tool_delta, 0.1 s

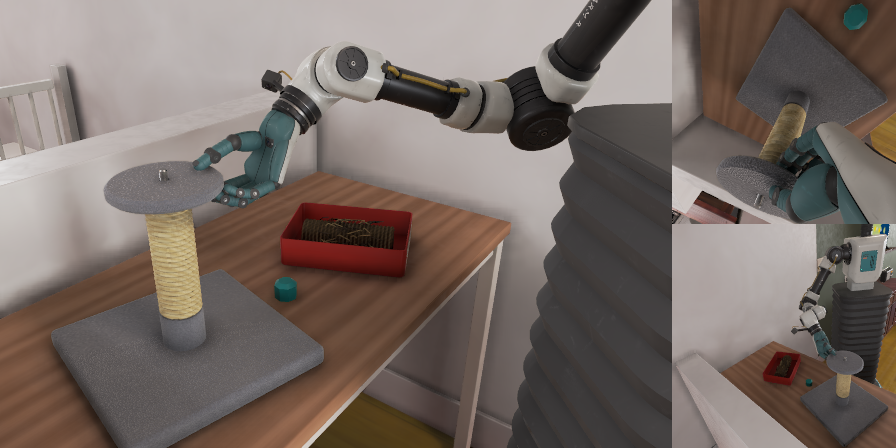R -172 267 697, -77 1 -64, 1 100 1, 12, tips 15 34 124, 21 61 125, 4 61 125, -12 62 121, -28 57 109. Base. Camera 536, 1 44 90, 100 -1 0

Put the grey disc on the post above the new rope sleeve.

R500499500500500500499t501499500i500500500m500501500r500500500l500501500 B500500500
